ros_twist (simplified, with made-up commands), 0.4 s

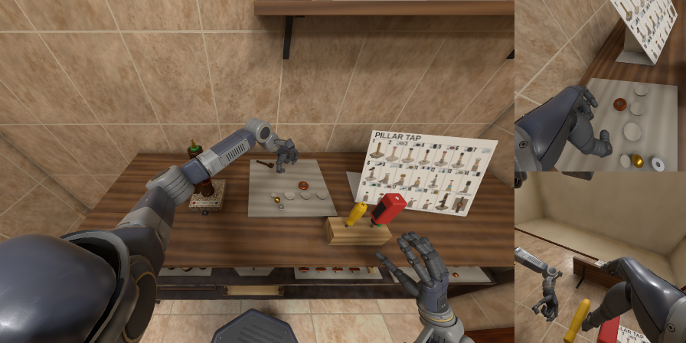R 377 -237 175, 70 71 7, -12 2 99, 96, tips 15 -12 123, 21 106 124, 4 106 125, -13 107 122, -28 104 102. L 638 64 132, -11 -20 -97, -88 47 0, 31, tips 16 -15 108, 16 -79 108, 6 -44 74, -10 -40 66, -21 -39 59. Base. Head 18 44. Camera 111 26 612, 68 22 -70, 31 -95 0

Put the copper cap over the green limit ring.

right_twist: {linear: {x: 0.000, y: -0.001, z: 0.000}, angular: {x: 0.00, y: 0.00, z: 0.00}}
right_gripper: {position: 0.096}
right_thumb: {thumb_x: 0.000, thumb_y: 0.000, thumb_z: 0.000}
right_index: {index_x: 0.000, index_y: 0.000, index_z: 0.000}
right_middle: {middle_x: 0.000, middle_y: 0.000, middle_z: 0.000}
right_ring: {ring_x: 0.000, ring_y: 0.000, ring_z: 0.000}
right_little: {little_x: 0.000, little_y: 0.000, little_z: 0.000}
left_twist: {linear: {x: 0.056, y: -0.119, z: -0.132}, angular: {x: 0.01, y: 0.00, z: 0.03}}
left_gripper: {position: 0.032}
left_thumb: {thumb_x: 0.000, thumb_y: 0.000, thumb_z: 0.000}
left_index: {index_x: 0.000, index_y: 0.000, index_z: 0.000}
left_middle: {middle_x: 0.000, middle_y: 0.000, middle_z: 0.000}
left_ring: {ring_x: 0.000, ring_y: 0.000, ring_z: 0.000}
left_little: {little_x: 0.000, little_y: 0.000, little_z: 0.000}
cmd_vel: {linear: {x: 0.000, y: 0.000}, angular: {z: 0.000}}
head: {pan: 0.00, tilt: 0.00}
